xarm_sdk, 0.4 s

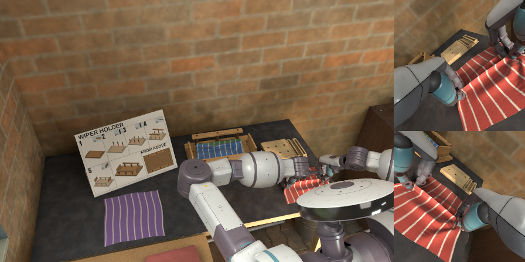R 610 -391 22, 0 1 -100, 100 1 0, 0, tips 24 55 152, 30 76 153, 6 61 154. L 645 -211 20, 1 1 -100, -96 26 -1, 0, tips 23 -44 152, 29 -64 154, 6 -61 155. Base. Camera -265 565 1261, 73 -26 -63, -35 -94 -1
right.set_servo_cartesian([610.2, -391.4, 21.8, 180.0, -0.3, 90.8])
right.set_gripper_position(0)
right.move_thumb(24.1, 54.8, 152.4)
right.move_index(30.0, 75.5, 153.3)
right.move_middle(5.7, 60.5, 154.4)
left.set_servo_cartesian([645.0, -210.5, 20.3, -179.6, 0.9, -105.3])
left.set_gripper_position(0)
left.move_thumb(22.5, -43.9, 152.2)
left.move_index(29.3, -63.9, 154.0)
left.move_middle(6.1, -61.2, 154.6)
base.move(0.0, 0.0, 0.0)

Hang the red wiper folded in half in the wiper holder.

right.set_servo_cartesian([610.4, -391.4, 24.9, 180.0, -0.3, 90.7])
right.move_thumb(24.4, 75.8, 143.0)
right.move_index(29.6, 66.5, 150.5)
right.move_middle(6.6, 52.6, 150.1)
left.set_servo_cartesian([644.3, -210.3, 22.8, -179.9, 0.9, -105.3])
left.move_thumb(23.6, -58.2, 147.8)
left.move_index(29.4, -55.0, 150.6)
left.move_middle(6.2, -55.4, 151.3)
